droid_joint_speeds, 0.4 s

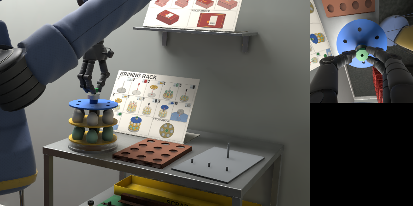R joints 124 1 -97 107 -72 31 1, 548 228 1045, -1 2 -100, -95 -31 0, 26, tips 0 -25 177, 15 22 177, -15 26 178. Torso joints 564. Base. Camera -305 -1405 1358, 56 80 -20, 82 -57 4

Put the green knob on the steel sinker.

[-0.13, 0.01, 0.15, 0.00, -0.19, -0.10, 1.79, 0.93, 0.000, 0.000, 0.000, 0.000, 0.003, 0.000, 0.000, 0.000, 0.000, -0.002, 0.000, 0.000, 0.000]
